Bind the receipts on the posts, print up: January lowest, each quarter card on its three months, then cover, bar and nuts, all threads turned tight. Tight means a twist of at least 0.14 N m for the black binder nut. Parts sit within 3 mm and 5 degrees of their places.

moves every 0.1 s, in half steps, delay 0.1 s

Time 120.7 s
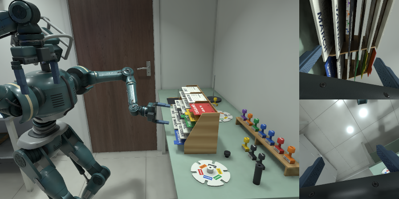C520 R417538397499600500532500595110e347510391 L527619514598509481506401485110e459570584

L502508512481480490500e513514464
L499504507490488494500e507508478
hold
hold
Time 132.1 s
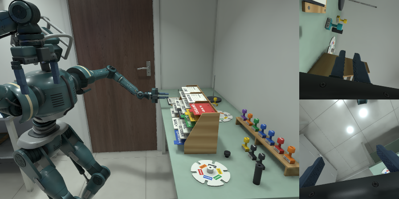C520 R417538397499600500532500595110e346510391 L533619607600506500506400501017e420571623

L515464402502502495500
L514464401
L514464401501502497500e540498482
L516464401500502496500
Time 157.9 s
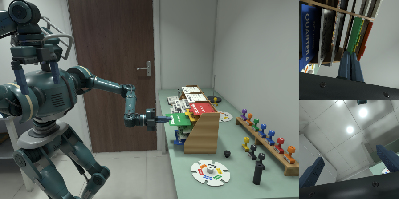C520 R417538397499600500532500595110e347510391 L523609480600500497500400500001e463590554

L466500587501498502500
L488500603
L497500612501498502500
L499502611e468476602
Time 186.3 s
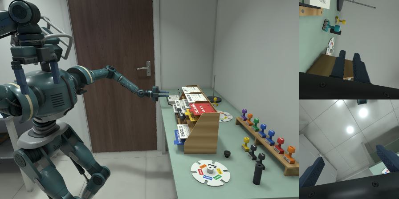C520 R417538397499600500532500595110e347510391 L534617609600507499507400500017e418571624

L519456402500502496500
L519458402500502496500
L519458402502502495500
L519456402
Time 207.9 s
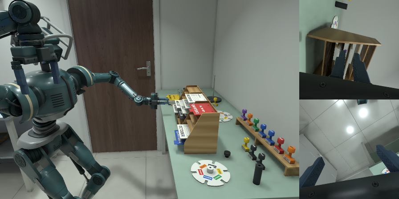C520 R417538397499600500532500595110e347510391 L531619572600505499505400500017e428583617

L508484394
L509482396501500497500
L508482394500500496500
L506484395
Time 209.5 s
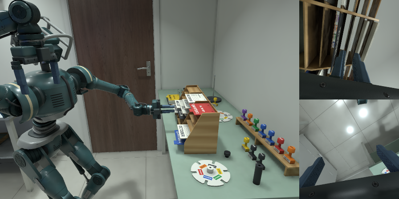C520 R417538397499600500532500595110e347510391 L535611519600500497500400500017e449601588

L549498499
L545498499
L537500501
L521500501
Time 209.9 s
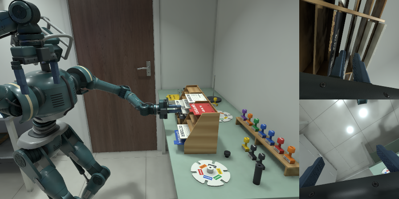C520 R417538397499600500532500595110e347510391 L545611518600500497500400500017e451601583

L506500499
hold
L500500500500500500483
hold
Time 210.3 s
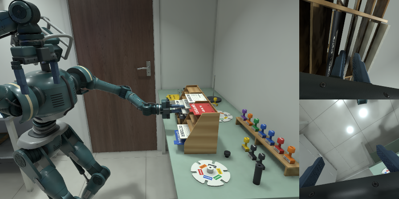C520 R417538397499600500532500595110e347510391 L548611518600500497500400500017e452601582

hold
hold
hold
hold
L485498501
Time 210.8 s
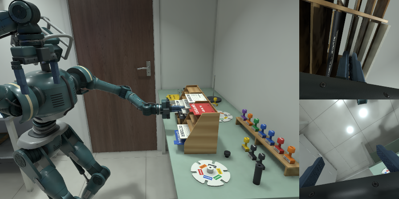C520 R417538397499600500532500595110e347510391 L548611518600500497500400500004e452601582

L466494500
L439494500
L415494501e480498535
L401496504e476498540
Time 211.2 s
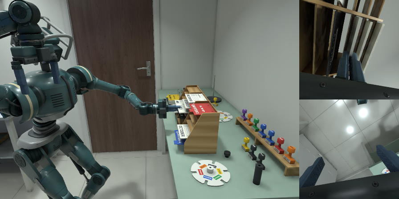C520 R417538397499600500532500595110e347510391 L538610518600500497500400500004e449601588

L399496510e472500542
L414498529e469494548
L434500555500498500500
L462504583499498503500
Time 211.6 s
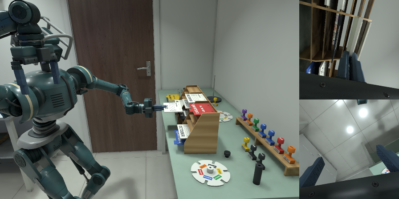C520 R417538397499600500532500595110e347510391 L519609523600500497500400500004e442599598

L485504600
L496506606499500503500
L499506606
L499506606501498502500
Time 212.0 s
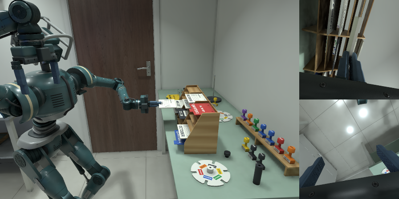C520 R417538397499600500532500595110e347510391 L516610542600502497502400500004e434591611

L500506608502498504500
L503506606
L506506607499498503500
L509508608499498503500
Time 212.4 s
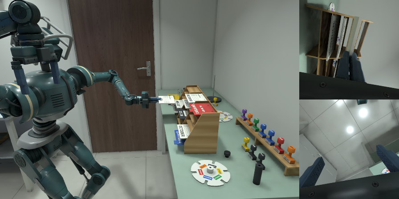C520 R417538397499600500532500595110e347510391 L516612568600504498504400500004e420574623

L511508607502500504500
L514506605502500504500
L516506604499498503500
L519506605499498503500
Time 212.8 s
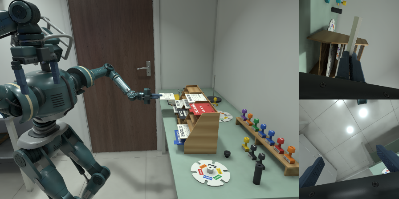C520 R417538397499600500532500595110e347510391 L519613588600506499506400500004e415566625

L521506606
L525506604499498503500
L527508603500498504500
L528506602
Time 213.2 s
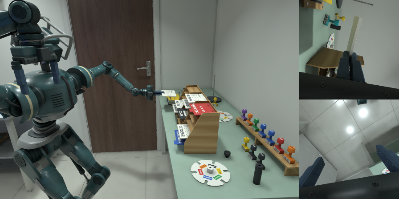C520 R417538397499600500532500595110e347510391 L524614610600508499508400500004e413563626

L528506602499498503500
L530506602499498503500
L530506602
L529508591501498502500
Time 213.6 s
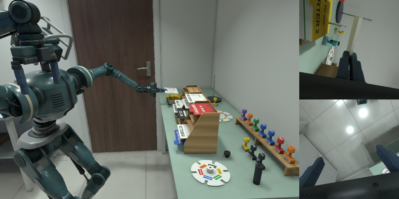C520 R417538397499600500532500595110e347510391 L531616632599511500511401500004e415567625

L527510574499498503500
L526510545
L522512520
L513510504
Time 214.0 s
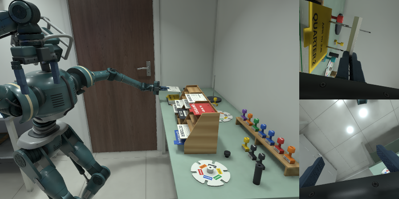C520 R417538397499600500532500595110e347510391 L537618648599512501512401500004e421576622

hold
hold
L500498500
hold
hold
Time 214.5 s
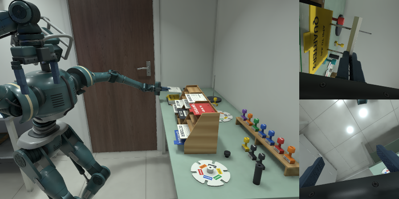C520 R417538397499600500532500595110e347510391 L539619649599512501512401500004e423579620

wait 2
L499504498
L500508500
L500510500
L500508500
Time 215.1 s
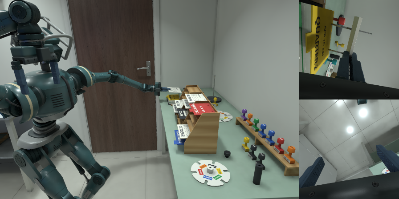C520 R417538397499600500532500595110e347510391 L539620648599512501512401500004e423579620

L500506500
L500502500
hold
hold
L500510500
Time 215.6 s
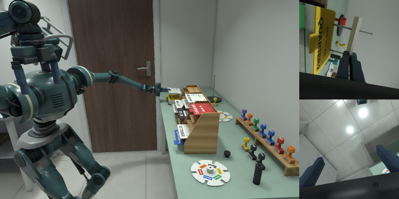C520 R417538397499600500532500595110e347510391 L539621648599512501512401500004e424580620

L500522500
L500536500
L500542500e520524483
L500540500
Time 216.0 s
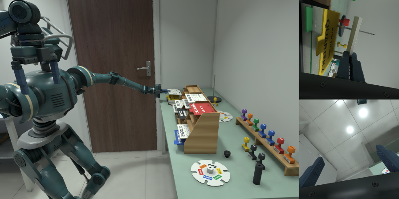C520 R417538397499600500532500595110e347510391 L539625648599512501512401500004e425583619

L502528499500500500510
L499518498
hold
hold
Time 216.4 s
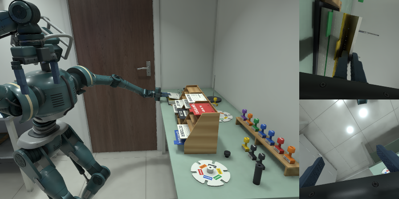C520 R417538397499600500532500595110e346510391 L539632648599512501512401500013e428587615

hold
hold
L485498501
L468494499
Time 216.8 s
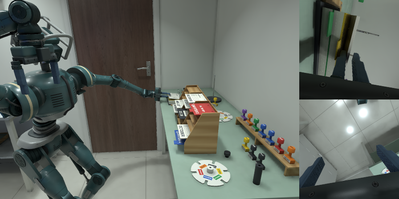C520 R417538397499600500532500595110e346510391 L539632648599512501512401500014e428587616

L452490486
L449488468502502499503
L468488438501502497500
L490486411
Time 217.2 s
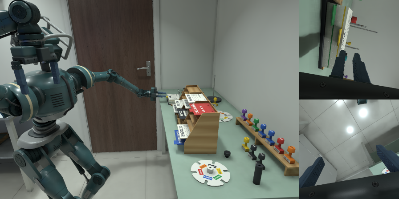C520 R417538397499600500532500595110e347510391 L529630644599511501511401499017e420578622

L502486395500502496500
L505484389500502496500
L507486388500502496500
L505486389500502496500
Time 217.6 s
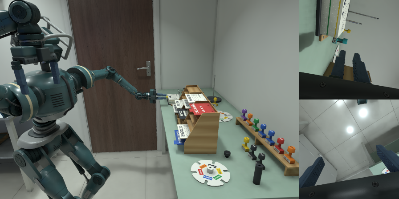C520 R417538397499600500532500595110e347510391 L529627621600509500509400500017e418572624

L505486389500502496500
L505484389500502496500
L507484388502502495500
L507486388502502495500
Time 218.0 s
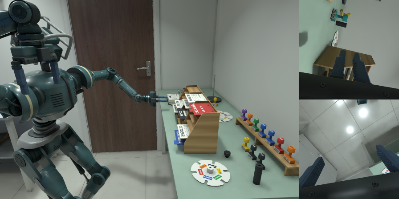C520 R417538397499600500532500595110e347510391 L529624597600506499506400500017e419574623

L506484391500502496500
L505484392500502496500
L506486393500502496500e534542474
L507486400500500496500e536540470
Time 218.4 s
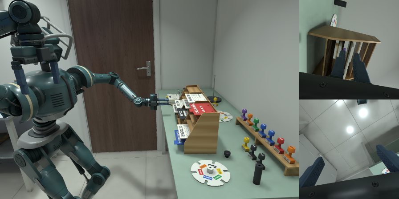C520 R417538397499600500532500595110e347510391 L530621574600502498502400500017e424583619

L504488426500500496500
L502494452
L501498479
hold
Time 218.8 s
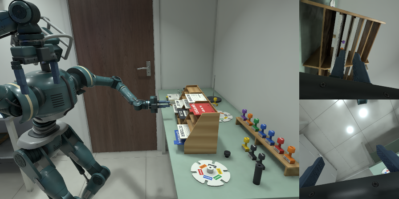C520 R417538397499600500532500595110e347510391 L530619559600500498500400500017e430590614

L500500500
hold
L502500499
L516500501
L531500500
L545500499
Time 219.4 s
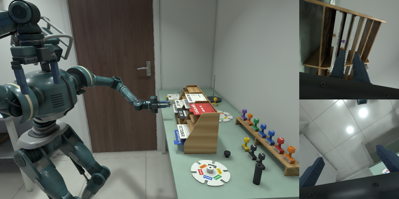C520 R417538397499600500532500595110e347510391 L532619559600500497500400500017e431591613

L552498500
L547498500
L536500499
L520500499
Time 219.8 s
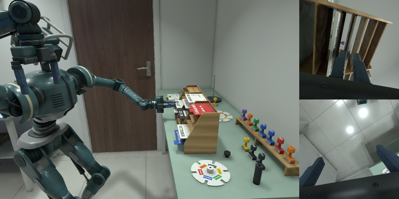C520 R417538397499600500532500595110e347510391 L543618559600500497500400500017e436594607

hold
L501500502
L499502503500500500483
hold
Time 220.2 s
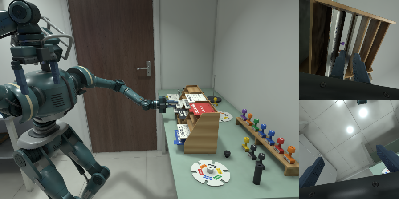C520 R417538397499600500532500595110e347510391 L545618558600500497500400500017e436595607

L500500500
hold
hold
hold
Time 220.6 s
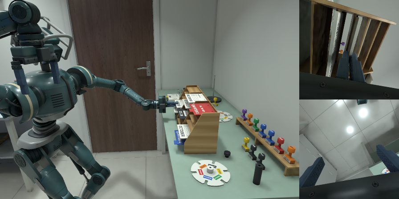C520 R417538397499600500532500595110e347510391 L545619559600500497500400500004e436595607

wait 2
L484496499
L463494499
L433494501
L409494502
